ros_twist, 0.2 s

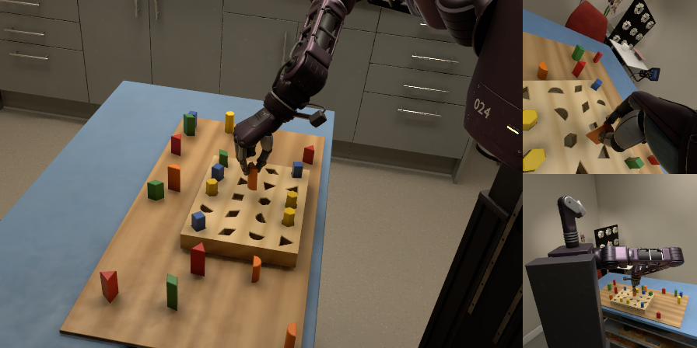R 365 -285 107, 0 0 -100, 100 4 0, 3, tips 13 27 104, 14 47 106, 6 37 53, -8 35 48, -18 35 43. Base. Camera 676 475 675, -33 -75 -58, -93 35 8

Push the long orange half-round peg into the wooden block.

twist: {linear: {x: 0.015, y: 0.207, z: -0.004}, angular: {x: 0.00, y: -0.01, z: -0.30}}
gripper: {position: 0.000}
thumb: {thumb_x: 0.000, thumb_y: 0.000, thumb_z: 0.000}
index: {index_x: 0.000, index_y: 0.000, index_z: 0.000}
middle: {middle_x: 0.000, middle_y: 0.000, middle_z: 0.000}
ring: {ring_x: 0.000, ring_y: 0.000, ring_z: 0.000}
little: {little_x: 0.000, little_y: 0.000, little_z: 0.000}
cmd_vel: {linear: {x: 0.000, y: 0.000}, angular: {z: 0.00}}
